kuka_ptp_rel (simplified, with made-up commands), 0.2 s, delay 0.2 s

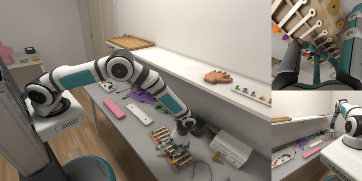R joints 46 62 72 0 46 60, 514 -462 40, 0 0 -100, -27 -96 0, 14, tips 0 -15 132, 112 -36 130, 9 12 132, -9 12 132, -113 -37 129. Torso joints 749. Base. Camera 17 -599 745, 58 59 -57, 73 -68 4

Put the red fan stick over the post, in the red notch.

PTP_REL {A1 0.06, A2 0.70, A3 -0.35, A4 0.00, A5 -0.36, A6 -0.06}
GRIP(14.3)
SET_index({index_x -0.4, index_y 0.9, index_z -0.7})
